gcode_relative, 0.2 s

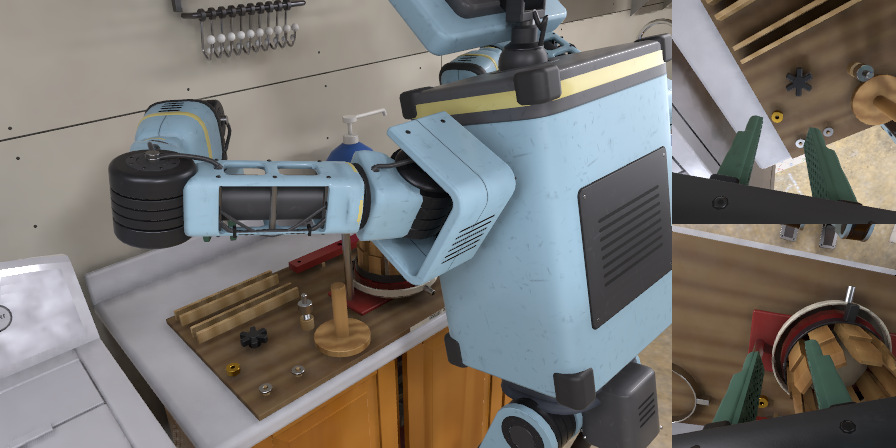R 290 -104 198, 0 0 -100, -40 92 0, 38. L 400 377 263, 1 0 -100, -64 -77 -1, 38. Base. Camera -461 747 679, 73 -54 -42, -62 -78 -8

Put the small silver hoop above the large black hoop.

T1 G91 G1 X20.9 Y-47.4 Z-2.3 A0.3 B0.2 C8.7 S37.7
